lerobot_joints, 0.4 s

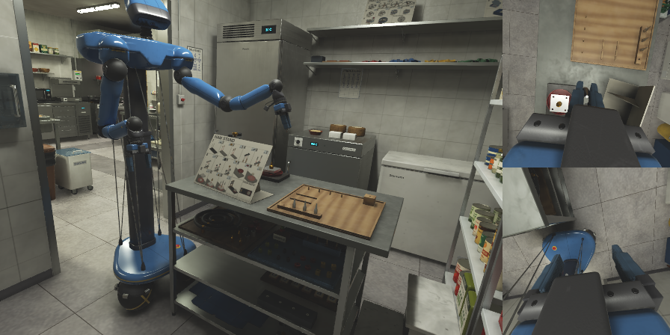R joints 0 -31 140 0 -100 -4, 269 -216 963, 15 0 -99, 8 -100 1, 94. L joints 12 60 57 3 -93 -7, 789 350 1201, 40 3 -91, 7 -100 0, 14. Torso joints 780. Base. Camera 1600 -988 1383, -59 76 -26, 78 62 5
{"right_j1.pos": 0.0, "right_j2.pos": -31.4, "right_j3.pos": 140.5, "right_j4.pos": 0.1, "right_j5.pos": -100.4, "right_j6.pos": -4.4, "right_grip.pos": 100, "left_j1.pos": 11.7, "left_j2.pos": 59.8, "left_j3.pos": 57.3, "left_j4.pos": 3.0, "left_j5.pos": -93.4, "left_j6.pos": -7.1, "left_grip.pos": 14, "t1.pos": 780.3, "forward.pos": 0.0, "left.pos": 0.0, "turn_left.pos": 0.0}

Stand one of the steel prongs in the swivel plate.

{"right_j1.pos": 0.0, "right_j2.pos": -31.4, "right_j3.pos": 140.5, "right_j4.pos": 0.1, "right_j5.pos": -100.5, "right_j6.pos": -4.4, "right_grip.pos": 100, "left_j1.pos": 11.9, "left_j2.pos": 58.8, "left_j3.pos": 58.2, "left_j4.pos": 2.3, "left_j5.pos": -93.6, "left_j6.pos": -5.0, "left_grip.pos": 0, "t1.pos": 780.2, "forward.pos": 0.0, "left.pos": 0.1, "turn_left.pos": 0.0}
